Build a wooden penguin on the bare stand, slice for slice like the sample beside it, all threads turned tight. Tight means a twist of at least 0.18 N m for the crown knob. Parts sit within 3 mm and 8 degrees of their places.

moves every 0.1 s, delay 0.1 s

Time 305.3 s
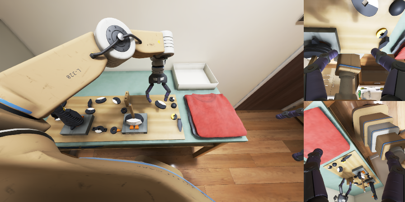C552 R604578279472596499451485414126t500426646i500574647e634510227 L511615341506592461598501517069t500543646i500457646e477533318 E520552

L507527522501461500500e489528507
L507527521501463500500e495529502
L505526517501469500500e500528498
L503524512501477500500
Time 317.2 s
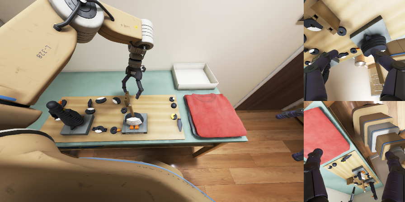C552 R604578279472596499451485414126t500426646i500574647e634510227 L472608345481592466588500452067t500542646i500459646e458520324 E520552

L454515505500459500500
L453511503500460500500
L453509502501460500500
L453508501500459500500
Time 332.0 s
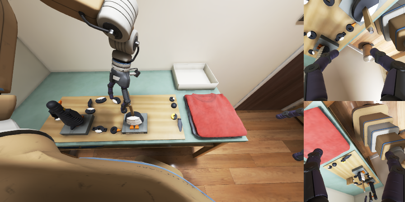C552 R605577280472596499451485414126t500426646i500574647e634510227 L464589317474592472577502436065t500541646i500460647e436497316 E520552

L467518523499458501500
L470522523500459500500
L471524523501458500500
L472524522501458500500
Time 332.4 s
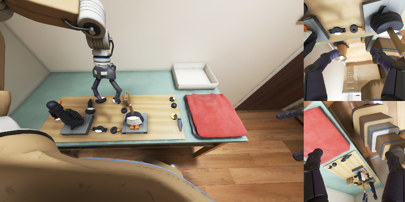C552 R605577280472596499451485414126t500426646i500574647e634510227 L451595326496592460600501492065t500541646i500460647e417507319 E520552

L473524522501458500500
L473524522501458500500
L473524522501459500500e466531489
L473524522501459500500e469533487
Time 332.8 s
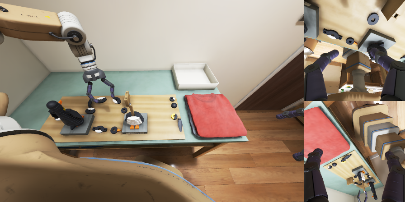C552 R605577279472596499451485414126t500426646i500574647e634510227 L440606336520592465585501553065t500541646i500460647e400520316 E520552

L473525523501459501500e472532486
L473525523502460501500e476528484
L472526524502460500500
L472526524502462500500
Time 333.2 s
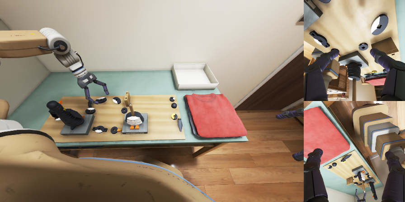C552 R605577280472596499451485414126t500426646i500574647e634510227 L428618347536592483539502592065t500541646i500460647e388533310 E520552

L473525524501465500500
L476523523501470500500
L481519519502478501500
L486513514502485501500
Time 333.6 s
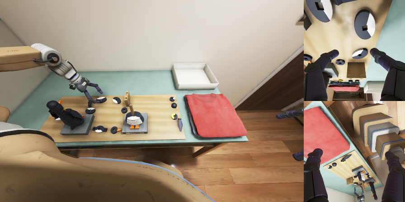C552 R605577280472596499451485414126t500426646i500574647e634510227 L416629358539592503489502599065t500541646i500460647e383540305 E520552

L491508509501490500500
L497503504501495500500
hold
hold
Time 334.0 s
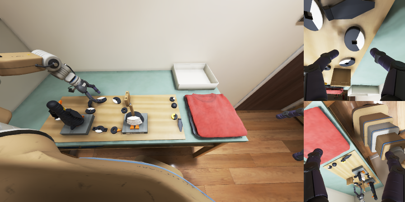C552 R605577280472596499451485414126t500426646i500574647e634510227 L411634362538592510472501596065t500541646i500460647e383542305 E520552

hold
hold
hold
L502497499
L503497499
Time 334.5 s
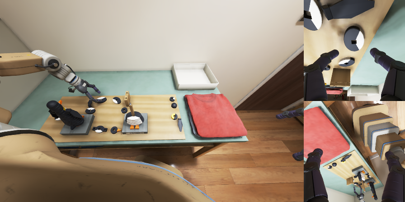C552 R605577280472596499451485414126t500426646i500574647e634510227 L412634363538592510472500596065t500541646i500460647e383542305 E520552

hold
hold
L501500498
L500506498
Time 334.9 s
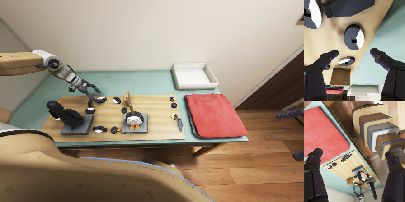C552 R605577280472596499451485414126t500426646i500574647e634510227 L412634363538592511472500596065t500541646i500460647e383542305 E520552

L499513498
L499516498
L500514498500500500500
L500510498
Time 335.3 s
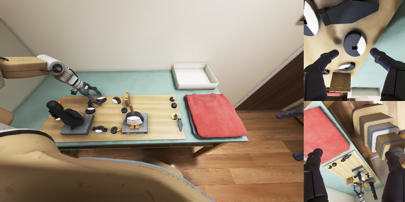C552 R605577280472596499451485414126t500426646i500574647e634510227 L412640362538592510473501596065t500541646i500460647e384544306 E520552

L500507498
L500503499
hold
hold
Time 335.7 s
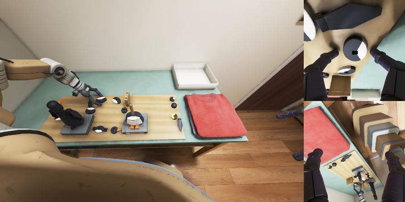C552 R605577280472596499451485414126t500426646i500574647e634510227 L412642362538592510473500596065t500541646i500459646e385546307 E520552

Lt500494500i500506500
Lt500488500i500512500
hold
Lt500489500i500512500
Lt500486497i500519496
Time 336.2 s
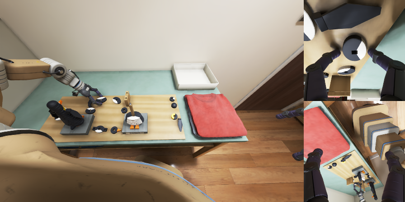C552 R605577280472596499451485414126t500426646i500574647e634510227 L412642363538592511473500596053t500535646i500465647e385546307 E520552

Lt500473491i500536486
L500499497t500463484i500547475
L502489495499501500500t500466486i500543479
L505478494499504500500t500466486i500544479
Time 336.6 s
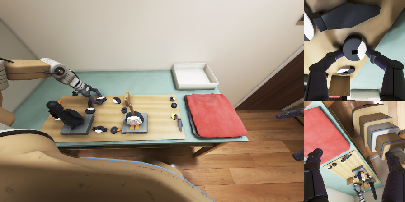C552 R605577280472596499451485414126t500426646i500574647e634510227 L412642362538592511473500596042t500530646i500471646e385546307 E520552

L513468491500515500500
L520465487500527500500t500467487i500544479
L526464484499536500500
L530465482499541500500
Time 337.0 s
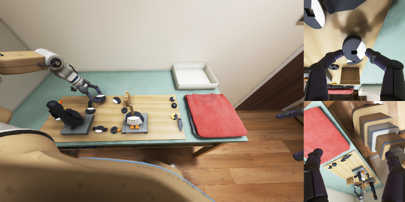C552 R605577280472596499451485414126t500426646i500574647e634510227 L417631359539592503493500600042t500529645i500471646e384541307 E520552

L530468481499543500500t500468487i500543480
L530470481499545500500
L530471481499545500500
L529472481500545500500
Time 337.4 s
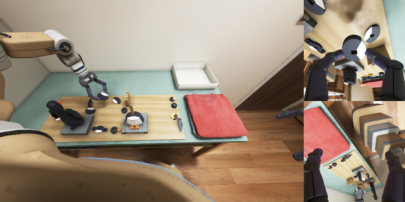C552 R605577280472596499451485414126t500426646i500574647e634510227 L429618351533592480552500586042t500529645i500471646e394533315 E520552

L528473482500545500500e545472518
L527474482499546501500
L526474482499545501500
L526475482499544500500
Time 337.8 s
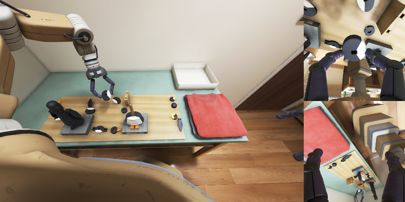C552 R605577279472596499451485414126t500426646i500574647e634510227 L440607344513592464594501535042t500529645i500471646e411521322 E520552

L527475482499544500500
L527474481499545500500e547471496
L527475481500544500500e545469490
L528475479500544500500e545466483
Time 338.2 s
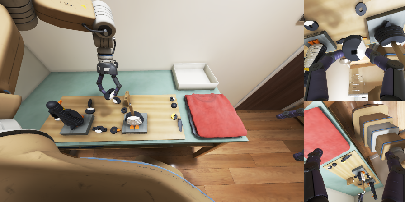C552 R605577279472596499451485414126t500426646i500574647e634510227 L451597337487592463595501470042t500529645i500471646e428509322 E520552

L528476478499543500500
L530477477499542500500
L533481476499541499500
L533487475499538500500
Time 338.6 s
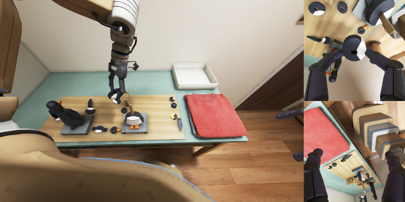C552 R605577279472596499451485414126t500426646i500574647e634510227 L463587329467592479557502418042t500529645i500471646e445496314 E520552

L530495476499533500500
L526502479499526499500
L518507486500516499500
L509510492500508499500
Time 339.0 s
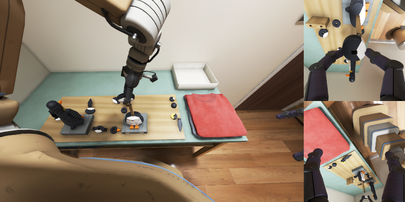C552 R605577280472596499451485414126t500426646i500574647e633510227 L476584320461592497511501401042t500529645i500471646e457491307 E520552

L503507497500503499500
hold
L499499499
hold
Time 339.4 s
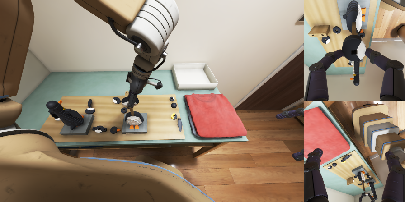C552 R604577280472596499451485414126t500426646i500574647e634510227 L480587318461592500503501400042t500529645i500471646e460492307 E520552

hold
hold
L497499499
L496500500
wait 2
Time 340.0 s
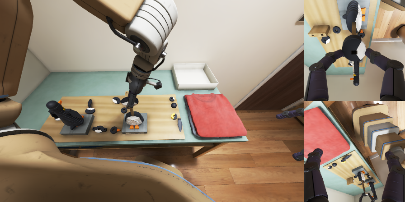C552 R605577280472596499451485414126t500426646i500574647e634510227 L479587318461592500503501400042t500529645i500471646e460492307 E520552

L498499499
hold
L497501499499501500500
L496501499
L496502499
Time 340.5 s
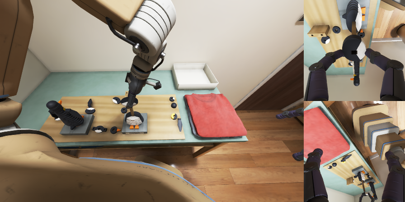C552 R605577280472596499451485414126t500426646i500574647e634510227 L478588318461592499502500400042t500529645i500471646e459492307 E520552

L498504499
L499507499
L499509499
L498510499
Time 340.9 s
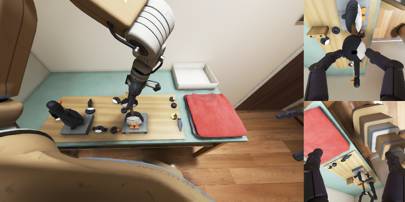C552 R605577280472596499451485414126t500426646i500574647e634510227 L478591318461592499502500400042t500529645i500471646e460494309 E520552

L498513499
L498518500
L498526500
L498534499
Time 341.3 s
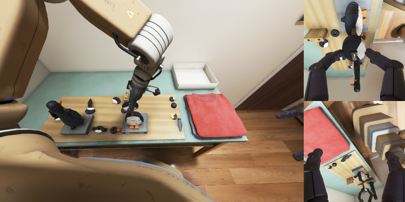C552 R605577280472596499451485414126t500426646i500574647e633510227 L478598318461592499502500400042t500529645i500471646e461498311 E520552

L498534499
L498530499
L498523499
L498516499
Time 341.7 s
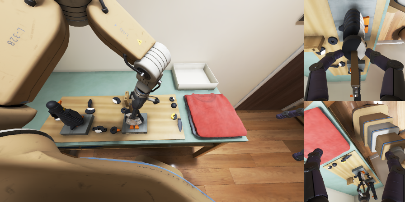C552 R604577280472596499451485414126t500426646i500574647e633510227 L478612318461592499502500400042t500529645i500471646e465507316 E520552

L498509499
L498506499
hold
hold
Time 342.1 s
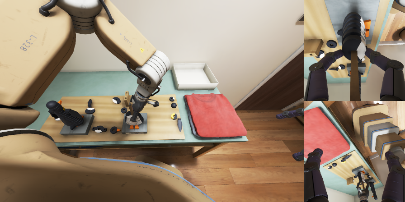C552 R604577280472596499451485414126t500426646i500574647e633510227 L478616318461592499502500400042t500529645i500471646e466511318 E520552

hold
Lt500483495i500524493
Lt500501500i500501500
Lt500502500i500498500
Lt500504500i500497500
